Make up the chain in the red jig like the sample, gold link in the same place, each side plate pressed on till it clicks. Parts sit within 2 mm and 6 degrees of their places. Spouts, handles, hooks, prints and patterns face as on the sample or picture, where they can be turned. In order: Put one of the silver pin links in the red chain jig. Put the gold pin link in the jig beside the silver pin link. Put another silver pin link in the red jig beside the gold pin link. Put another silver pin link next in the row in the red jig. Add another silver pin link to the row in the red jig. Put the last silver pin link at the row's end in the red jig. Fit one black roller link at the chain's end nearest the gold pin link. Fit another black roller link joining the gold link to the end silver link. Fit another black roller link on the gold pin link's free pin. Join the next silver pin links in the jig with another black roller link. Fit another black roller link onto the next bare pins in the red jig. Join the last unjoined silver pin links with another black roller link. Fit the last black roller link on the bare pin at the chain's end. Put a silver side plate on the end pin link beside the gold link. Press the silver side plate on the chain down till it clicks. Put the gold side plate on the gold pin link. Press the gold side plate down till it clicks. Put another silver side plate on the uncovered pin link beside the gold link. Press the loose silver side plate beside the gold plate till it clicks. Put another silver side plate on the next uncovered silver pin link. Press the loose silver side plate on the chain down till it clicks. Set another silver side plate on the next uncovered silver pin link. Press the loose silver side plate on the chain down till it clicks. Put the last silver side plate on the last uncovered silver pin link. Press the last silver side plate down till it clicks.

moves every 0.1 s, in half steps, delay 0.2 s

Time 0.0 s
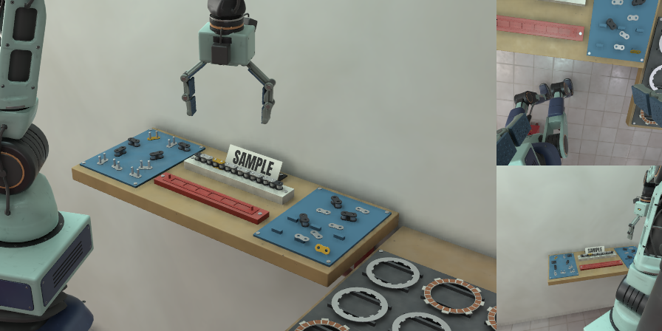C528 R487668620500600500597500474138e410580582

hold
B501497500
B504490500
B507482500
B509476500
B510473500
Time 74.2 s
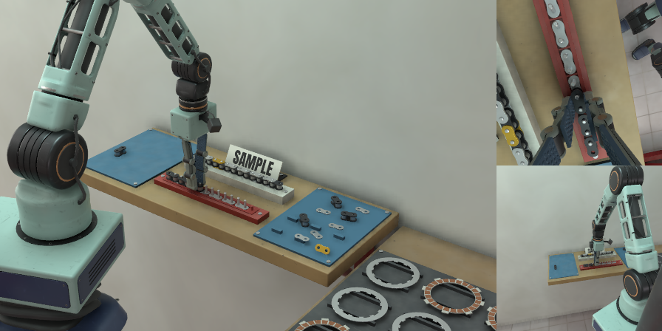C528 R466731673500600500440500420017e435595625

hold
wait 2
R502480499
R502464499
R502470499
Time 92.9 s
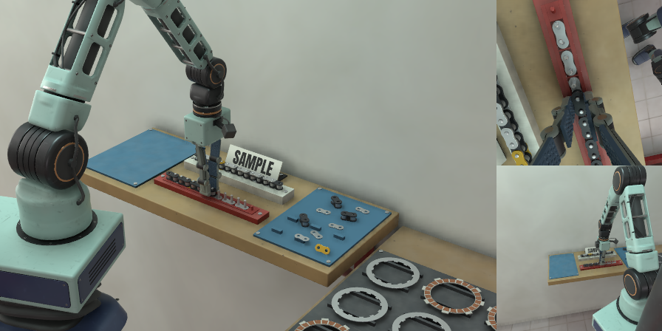C528 R474732667499600500440499420017e438595624

R500500500500500500510
R500500500500500500509
hold
hold
hold
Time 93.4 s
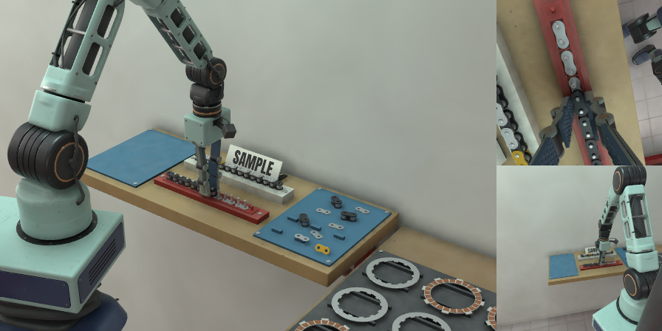C528 R474732667499600500440499420025e438595623

hold
R500490500
R500478500
R505466496500502500500
R515462490500506500500
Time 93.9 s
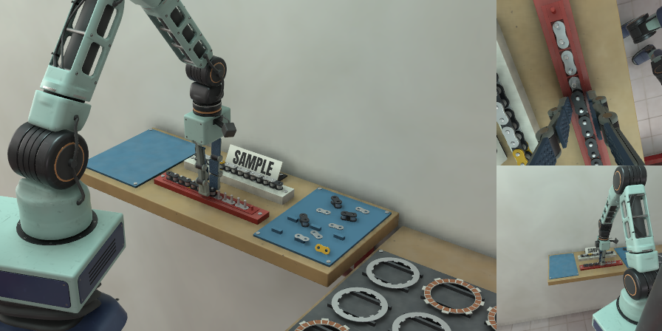C528 R474730667499600500440500420026e437594622

R541474478500514500500
R568488464500522500500
R593498449500534500500
R606500441500542500500
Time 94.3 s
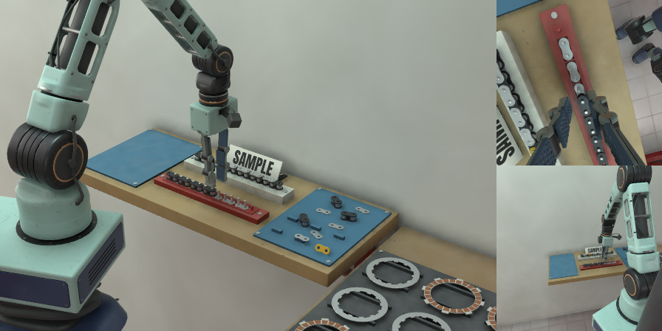C528 R480724664500600500434500425026e436592619

R612500439500550500500e552522492
R612500439500554500500e553526493
R608502440499550498500e552528497
R605502442499542498500
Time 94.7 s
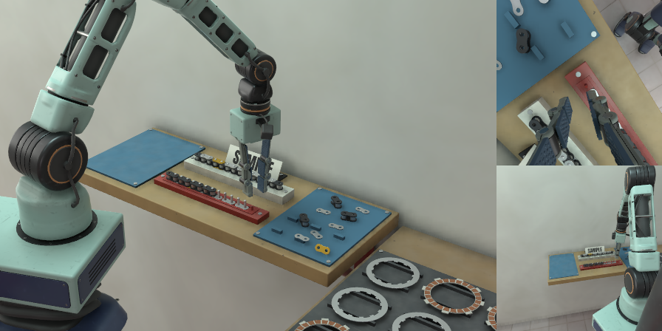C528 R503724652499600500413499451026e446595618

R585506453499532498500
R562510466500522497500
R533514481500512497500
R514516492
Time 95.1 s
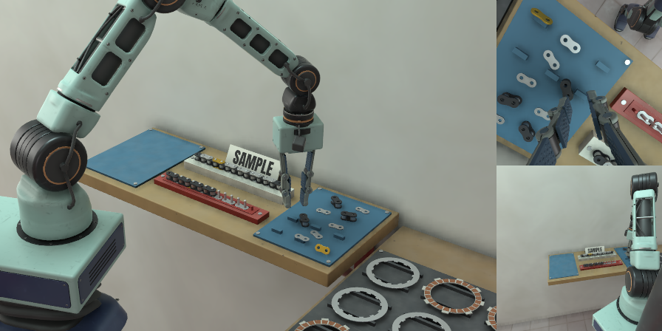C528 R524725641499600500402499478026e457602617

R504512499
hold
hold
hold
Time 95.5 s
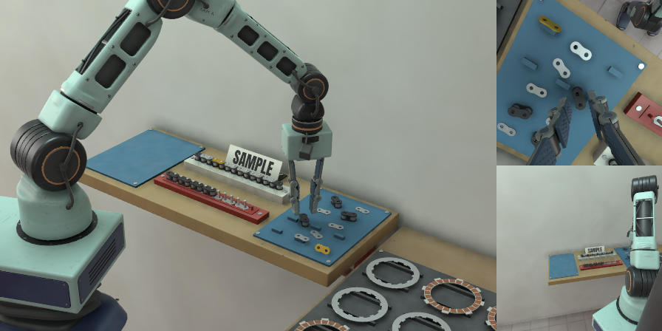C528 R527728639499600500402499482026e461605617

R500506503
R499512506
R499520506
R501524504500498500500
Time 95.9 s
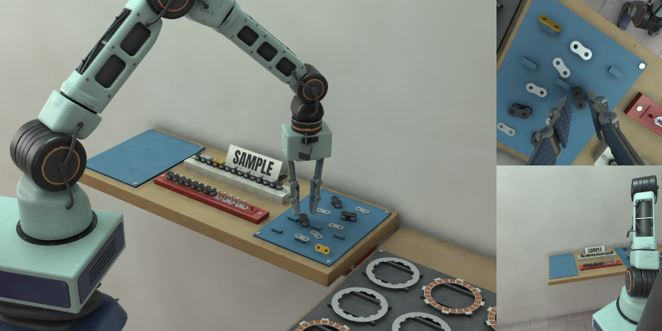C528 R527729639500600500402500482026e461605618

R500520503
R500512500
hold
hold
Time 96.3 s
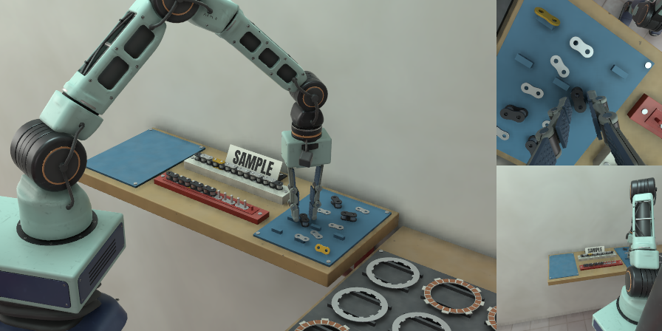C528 R527733640500600500402500481026e462607619

hold
R500500500500500500487
hold
hold
hold
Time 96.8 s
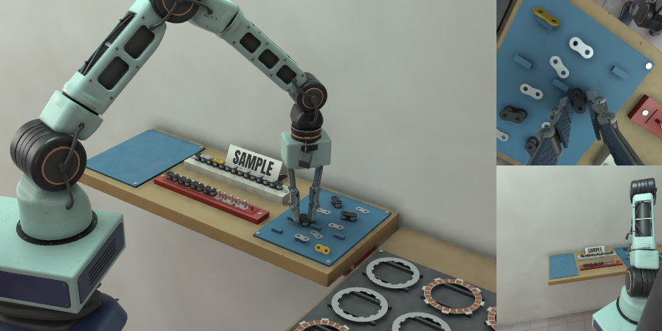C528 R527733640500600500402500481019e463607619

hold
R500500500500500500494
hold
hold
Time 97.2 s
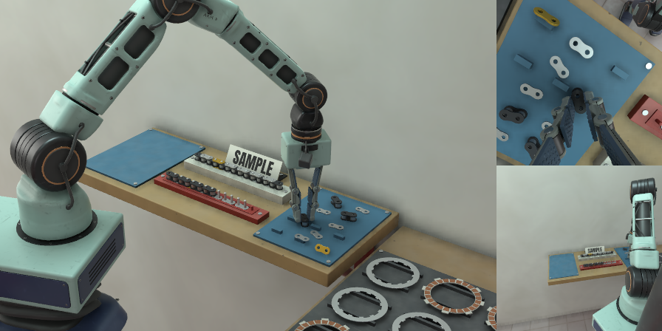C528 R527733640500600500402500481017e463607619

R500490500
R498476501
R488460507500496500500
R471450515500488500500
R441456529498476501500
